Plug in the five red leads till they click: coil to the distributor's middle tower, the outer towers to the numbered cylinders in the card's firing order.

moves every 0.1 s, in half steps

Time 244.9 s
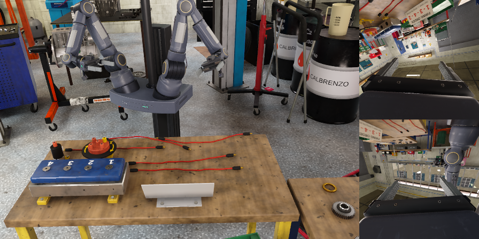C529 R400632633593507465534510593110e361572706 L525636607461507408583460462110e504568673

hold
B503500505
B512500517
R499500498 L499500498 B524501532
B535501547
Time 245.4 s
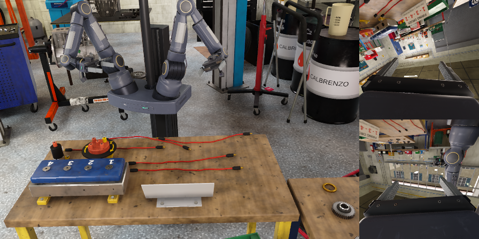C529 R402632625595507471528510595110e359572697 L529636607467507406586460468110e504568672

B543502559
B548503567
B549503569
B550503570
B546503564
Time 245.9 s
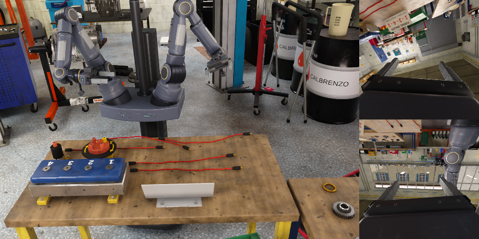C529 R413632591600507496503510599110e354572652 L541636605492507401591460490110e500568663

B538502553
B529501541
B519500527
hold
hold
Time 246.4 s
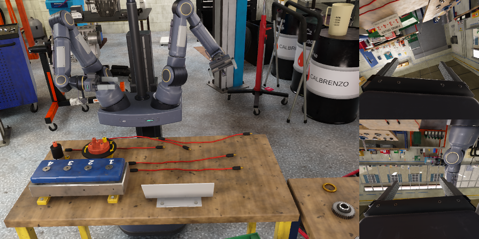C529 R421632578600507507492510599110e355572628 L546636605502507400592460499110e500568658

hold
hold
hold
hold
hold
R499500503500500500460 L498500501500500500460
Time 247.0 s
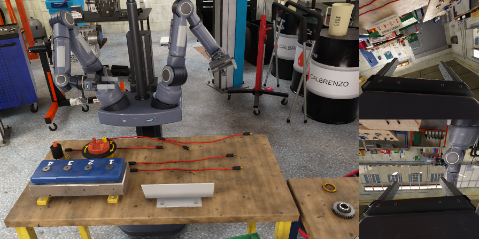C529 R421632578600507507493510599110e355572628 L546636606502507400592460499110e500568658

L496500495500504500500
R496500502498498501500 L490500491499508498500
R493502503496494500500 L482502482498514496500
R488506503496492500500 L474502474498520496500
R484508504494490500500 L466504464498526494500
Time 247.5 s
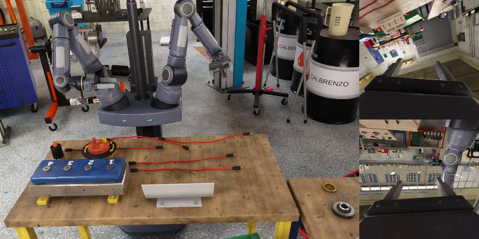C529 R419633579599507510489512599083e355572626 L543636602493506400590458491082e502569656

R483508507494488500500 L460506460497532493500
R484510509492486501500 L457508459497534493500
R482512508492484501500 L456510462498536490500
R480512510492484501500 L453512465498538490500
R480512510492484501500 L455514469498536490500
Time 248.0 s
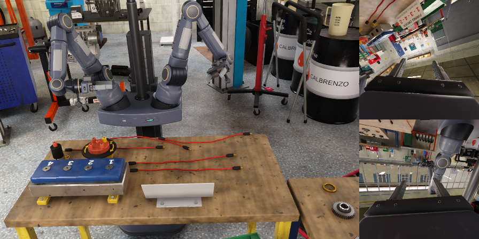C529 R414636580597509522477519595070e355573621 L531639591462506408579451464070e511570646

R482512510490484502500 L456516473497534488500
R483512511490482502500 L458516476499536487500
R482512514490482502500 L459518480499536487500
R481514512490482502500 L461520484499536487500
R481516512492482501500 L464522487501534487500
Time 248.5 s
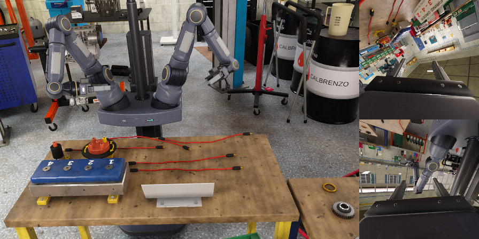C529 R410639583592514536461527588070e355575616 L520644585435511425558442442070e516572633

R479516513492482501500 L465522489500534485500
R480516515490482502500 L466522492499534483500
R480516515490480502500 L469524493499534483500
R478516516490480502500 L472526494500534485500
R478518514490480502500 L474526496500534485500
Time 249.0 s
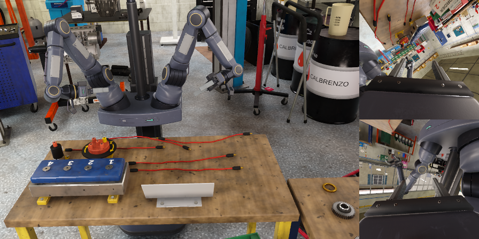C529 R404644586584519550446533578070e354577611 L511651582417522449527436428070e518574625

R478518514490478502500 L478526498499532483500
R476518514491478504500 L478526500499532483500
R476518514491478504500 L481526501498534484500
R476520514488478503500 L481526501499534483500
R475520513488476503500 L484524502499534483500
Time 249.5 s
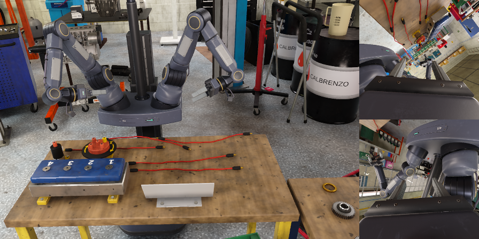C529 R398649589572526564431538562070e354579607 L506658581409535477494434425070e517575617

R473520513491476504500 L486524504499532483500
R472520512491476504500 L488524503498534484500
R472520510489476505500 L488522503498534484500
R470520510488474503500 L490520502498534484500
R469520509488474503500 L493520503498532484500e484502476
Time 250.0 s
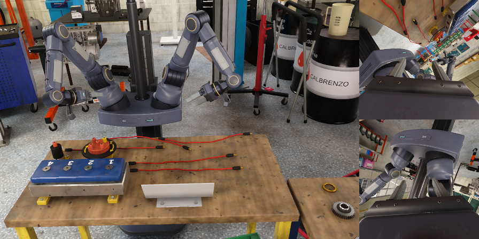C529 R390655592555535576418541540070e355580604 L503664581413549504461436434070e515576612

R468522507491474504500 L493520503498532484500
R468522507491474504500 L492518501498534484500
R467520505489474505500 L492516501496534486500
R467520503489472505500 L492514501496534486500
R468520502488472503500 L494512502496534486500
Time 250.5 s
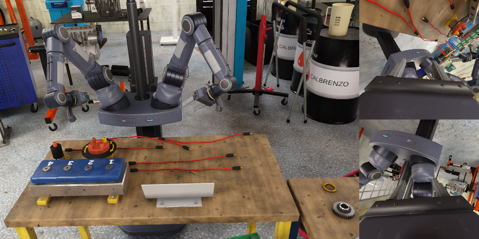C529 R382661593534544583410540515070e355582601 L501670581426561528434442452070e511577607

R468520500488472503500 L494512500496534486500
R464520498489472505500 L493512499495534487500
R465518495491472504500 L491510499495534487500
R465518495490470502500 L491508499495536487500
R466518492488470503500 L490508498495536489500
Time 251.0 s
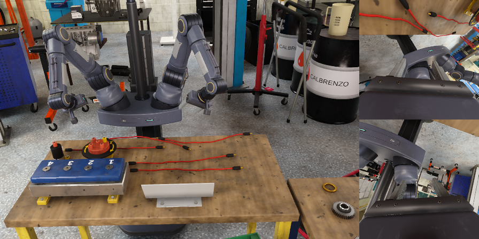C529 R372666591510553584408538487070e356582599 L499673580447571547416450480070e506577604

R466518490489470505500 L488508496494536490500
R468516490489470505500 L487508495494536490500
R467516488490470502500 L485508495494536490500
R469516487490470502500 L485508495494536490500
R470516484488470503500 L482510494492534492500
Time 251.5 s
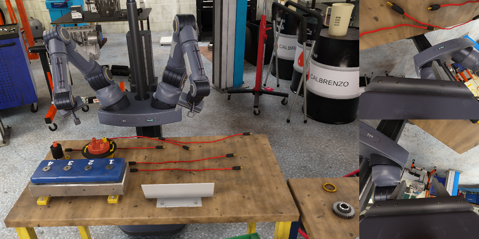C529 R364671588486561578415533459070e357583598 L496675579472578556410459512070e500576602

R472514484488470503500 L482510492492534492500e468500492
R473512481490470502500 L480510493492536492500
R474512480490470502500 L477512492492536492500
R477512481490472502500 L475514493492536492500
R479512481490472502500 L475514493491536493500
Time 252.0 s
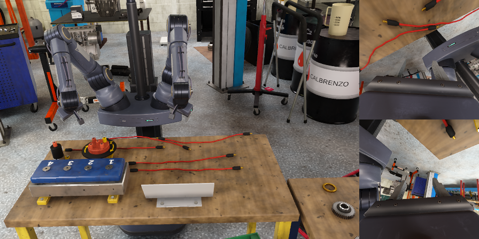C529 R356675582464567565430526434070e358582599 L490679576497583556416467544070e492576600

R481510480487472501500 L475514493491536493500
R483510481489472500500 L475516491491534493500
R484510483490472502500 L472516490491534493500
R486510482490472502500 L470518491492536490500
R488508481489474500500 L471518493492536490500
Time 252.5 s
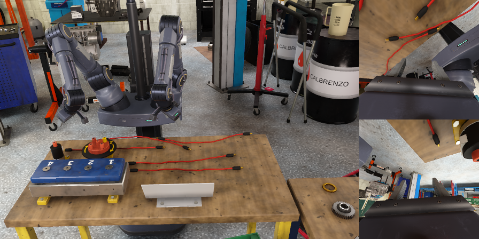C529 R352678577449572547449518416070e359581601 L482683573520586546434477571070e484576599

R489508483491474499500 L471520493490536491500
R492508486491474499500 L471520493491534493500
R493508488491474499500 L471522493492534490500
R495508487491476499500 L473522492492534490500
R495508489490478498500 L471522493492534490500
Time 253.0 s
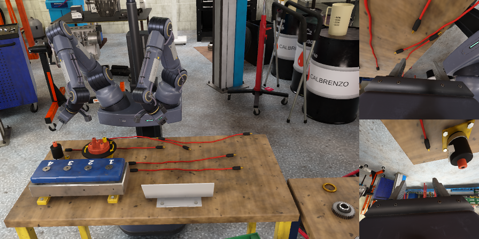C529 R349681572440576527471511405070e359579603 L474689571541587529460488591070e473578598

R497506493490478498500 L471522493493534488500e441510503
R498506496491478499500 L472520494493534488500
R498506496491480499500 L474520496493534488500
R501506497490480498500 L476520495493532488500
R500504500493484499500 L479516496495526489500
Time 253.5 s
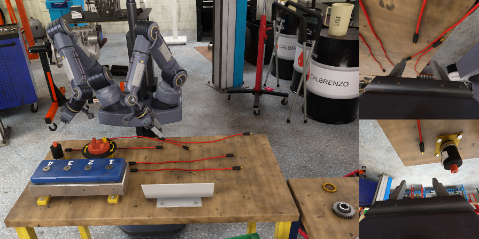C529 R348683570438578508491503400070e358577608 L467695568557582508489498599070e457581599

R501504502495488498500 L482512499496522491500
R503502501496492500500 L488508498497516493500
R503500501497494499500 L494506500498508496500
L497502499497504499500
R501498502
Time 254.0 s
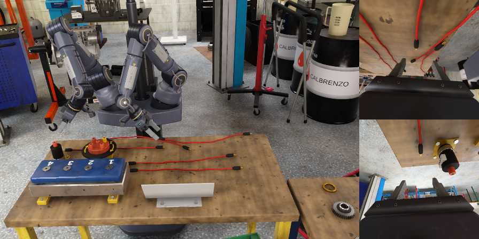C529 R348684570439579501498500400070e358576610 L463697568562579499502500600070e451584600

L503500501500500500500
hold
hold
L502498504
hold
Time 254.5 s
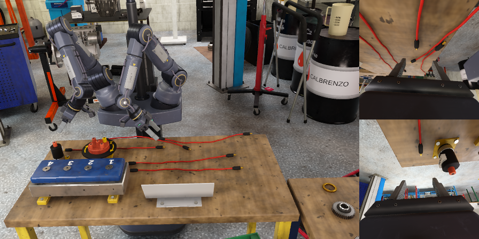C529 R348684570439579502498500400070e358576610 L463697568562579499502500600070e451584600

R503498503
hold
R502498504
hold
hold
R503510501499500503460 L502504499499500498460
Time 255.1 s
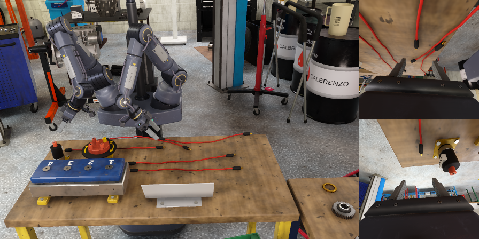C529 R348684570439579502498500400070e358576611 L463697568562579499502500600070e451584600

R504524498500500504460 L504510498501500497460
R502544495499500507460 L505520496500500494460
R503560492499500509500 L506526493499500492500
R503568492500498511460 L506530493501500491500
R503568492500498511472 L507530495501498491500
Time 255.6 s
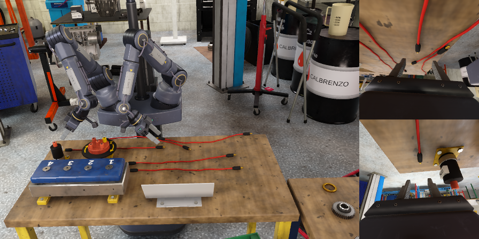C529 R349696568433575501498500400037e362584594 L464703566566575499502500600070e445590597

R504566494499500509500 L507530495499498492500
R505560496499500507500 L507530495499500492500
R504554498498500505500 L506532498500500496460
R502542499499500503500 L503532501499500498471
R500526500 L501524502
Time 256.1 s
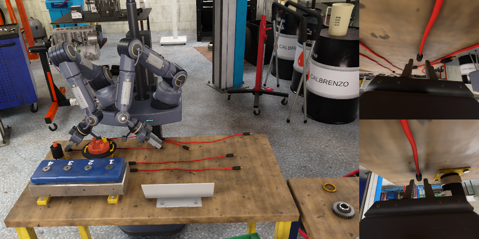C529 R349712567429570501498499400024e367597578 L465712565571571500501500600030e439598592

R501514502 L501514502
L501506502
hold
hold
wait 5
L503498503
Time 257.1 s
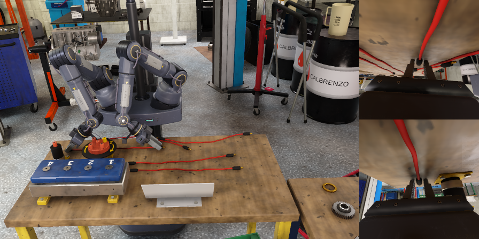C529 R349714567429570501498499400024e367599577 L465714565571571499501500600024e438600592

hold
hold
hold
R503498501500500500476 L501498502500500500476
hold
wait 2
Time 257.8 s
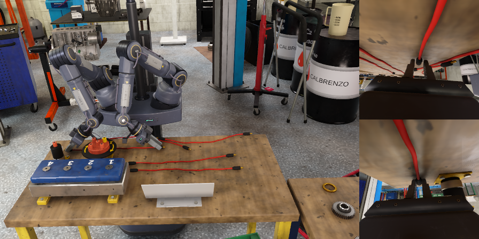C529 R349714567429571501498500400014e368599577 L465713565571571499501500600016e438600592

hold
hold
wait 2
R501490502 L501490502
R503476503 L498478501
R504452500499500498500 L492454501499498503500
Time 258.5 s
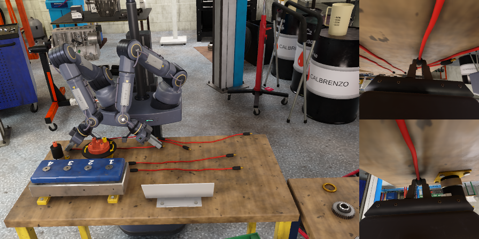C529 R349712567429571501498500400013e367597578 L465711565571571499501500600013e439598593

R504430498498502494500 L484434498496496506500
R502412495496504491500 L474416496493494509500
R501406491496504484500 L466408492491492515500
R499414487493504479500 L456418488488488518500e543448541
R498430486492506475500 L448434485485484521500e534462534
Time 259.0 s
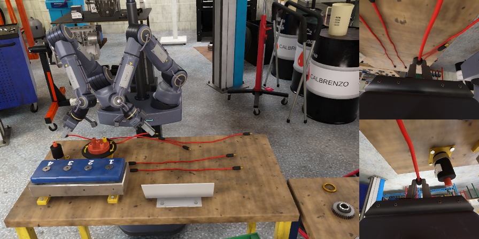C529 R350693565436577500496497400013e360580601 L459692563564577499495506600013e450583602

R495452483493508473500 L441452483484482524500e525474524
R496466480492508471500 L436466481483482527500
R498474479491508469500 L433474480482482529500
R499478481491508469500 L434480482482482529500
R499480481491508469500 L434484482480482530500
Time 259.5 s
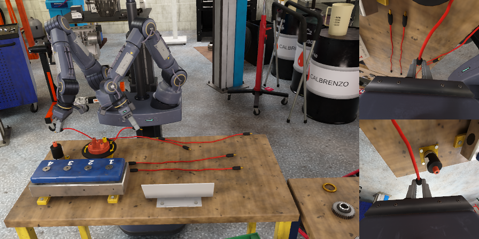C529 R348682560459591498487492401013e354575617 L441682558544590495476517595013e455578607

R497482482491508469500 L435488484481482527500
R497484482491510469500 L434488482482482529500
R499486481490510470500 L436488481482482529500
R498488479490508470500 L436488481482480529500
R499490481491508469500 L434488482482480529500
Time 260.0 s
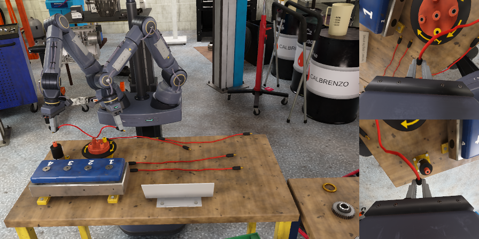C529 R347678554489599491475489404013e350575623 L421678552519597483452524584013e455577609

R499490481491508467500 L434488482481482527500
R499490481491508467500 L434488482481482527500
R499490481491508469500 L434488482482482529500
R501492482491508469500 L438490482482482529500
R500490485491508469500 L451490486480482530500
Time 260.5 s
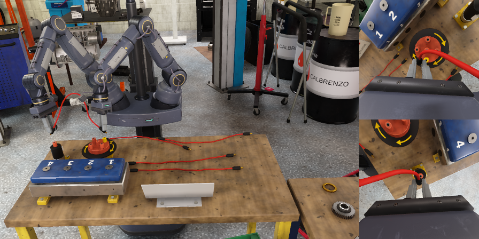C529 R346676548518597483465490407013e346577624 L403675547497595468432522570013e451578613

R500490489491508469500 L464490491479482528500
R502490495490508470500 L481488495481482527500
R504490500490510470500 L491490499482482529500
R505488502491510469500 L498490501482482529500
R504488500491508469500 L501490502481482527500
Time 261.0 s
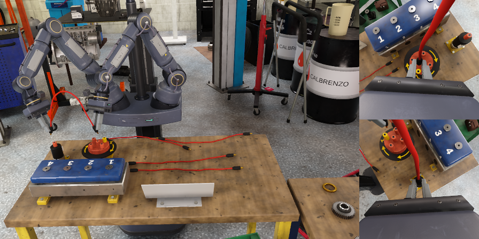C529 R346673546543586472455494411013e342579625 L397673545480584450417512554013e449576622

R503492501491508469500 L500490500480482526500
R503496503492508471500 L500496500482482525500
R503504503493506477500 L501506502487486521500
R503512501494504485500 L503514501491490515500
R504518500497502493500 L504516500494494507500
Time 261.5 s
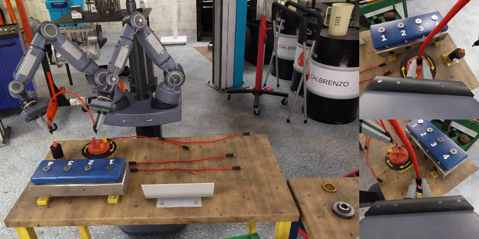C529 R346673546559573464449499414013e336583624 L397673545472572437409501542013e440579633

R503516501 L503516501
R503510503
hold
R503498503500500500500
R501496502
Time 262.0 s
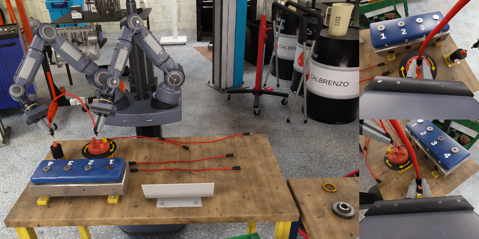C529 R347676546560571463448500414013e335584623 L397676545472571435408500540013e437580634

hold
R501500502 L503500501
R503508501 L502508504499500503500
R502516499501500497500 L500516504
R502520499 L499520503
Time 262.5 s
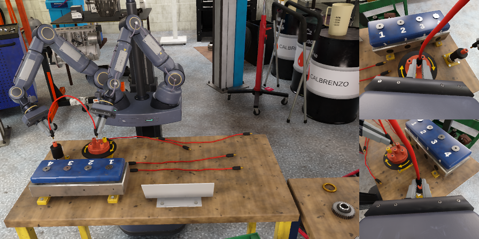C529 R347679546561570464448501414013e334585622 L397678545471570435408500540013e436581634

R502518499500500500500 L501520502
R503514501 L503516501
R503512503 L503514503
R502514504 L503512501
R501512502 L503512501
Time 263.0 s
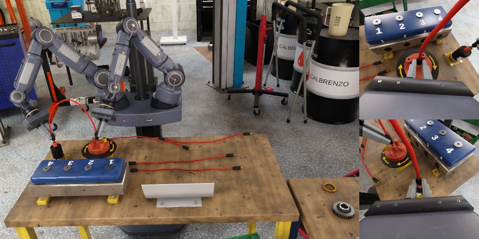C529 R347683546561570464449501414013e332587620 L397683545471570435408499540013e433584633

R501512502501500502500 L503514503
R501514502 L503516503502500499500
R501514502 L503516503
hold
hold
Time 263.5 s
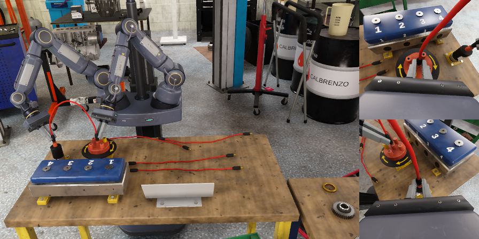C529 R347684546561570464449500414013e331589619 L397684545471570434408499540013e431585633

hold
R501512502502500504500 L502514504506500498500
R501516502504500505500 L502520504
R501522502 L502524504507500497500
R499526503504500505500 L503528503
R499528503 L504530505509500496500
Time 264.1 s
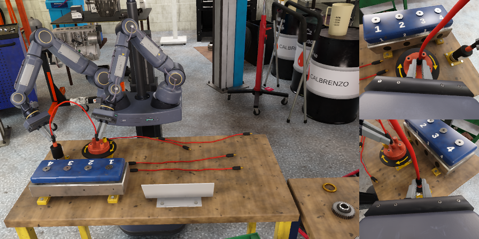C529 R347685546561571464449500414013e330589619 L397684545471570434408499540013e431586632

R499530503505500507500 L502534506
R499530503
R499530503
hold
hold
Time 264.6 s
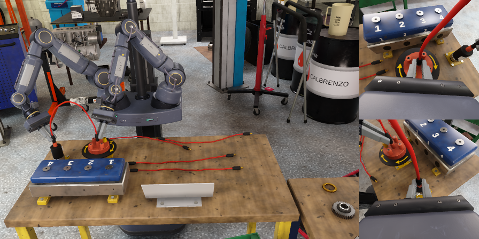C529 R347685546560571464449499414013e330589619 L397685545471569434408499539013e430586633

R499530503507502506500 L504534505512502493500
R499532503 L504536505
R499534503 L504538505
R499536503 L504540505510500494500
hold
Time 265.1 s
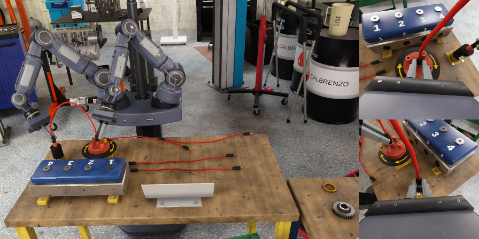C529 R347686546560571463448499414013e330589618 L397686545471570435408499540013e430586632

L504538505
hold
hold
R499522503506500504500 L503526503508500494500
R501512502504500500500 L503514503506500498500
R501504502503500501500 L503506503504500498500
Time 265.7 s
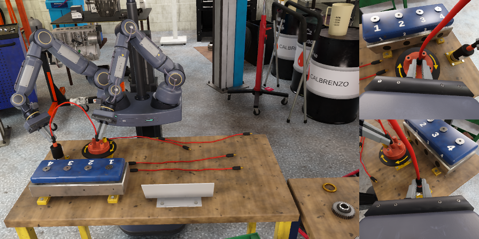C529 R347686546561570463449500414013e330590619 L397686545471570434408499540013e430586633

R503498501501500502500 L503500501502500499500
hold
L501498502
hold
R501498502500500500500
hold
R501498502500500500511 L501498502501500502511
